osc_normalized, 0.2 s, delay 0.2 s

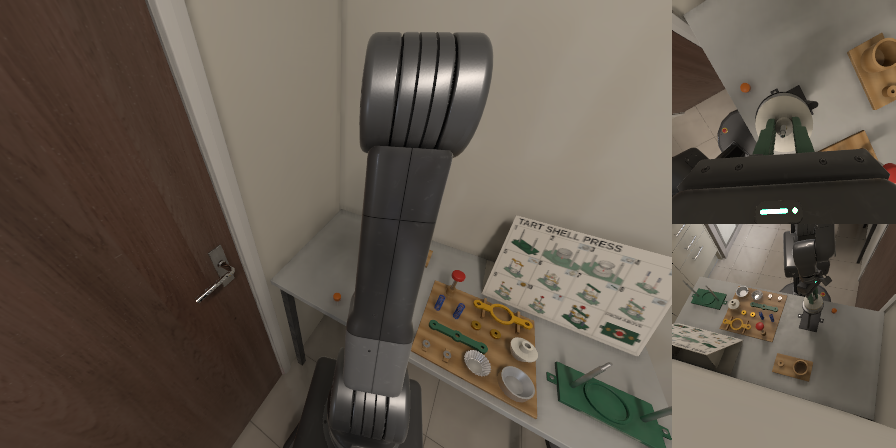R 437 5 198, 17 20 -97, 77 -64 0, 23. Base. Camera -86 20 760, 75 18 -63, 24 -97 0

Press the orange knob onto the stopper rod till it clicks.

[-0.002, -0.001, 0.003, 0.000, 0.000, 0.000, 0.08, 0.000, 0.000, 0.000]
